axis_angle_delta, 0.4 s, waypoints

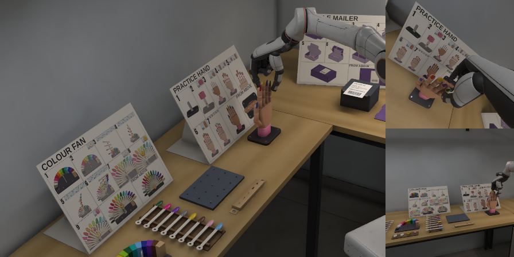R 745 72 197, 0 0 -100, 90 45 0, 22, tips 21 36 177, 22 97 178, 9 61 105, -14 57 94, -31 56 84. Base. Camera -857 1221 1200, 76 -40 -51, -49 -87 -6

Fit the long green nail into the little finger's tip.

position: 0.5 0.3 0.0; rotation: 0.28 -0.59 -0.76 0.1; gripper: 2.2; thumb: 0.0 0.0 0.0; index: 0.0 0.0 0.0; middle: 0.0 0.0 0.0; ring: 0.0 0.0 0.0; little: 0.0 0.0 0.0
base: 0.0 0.0 0.0
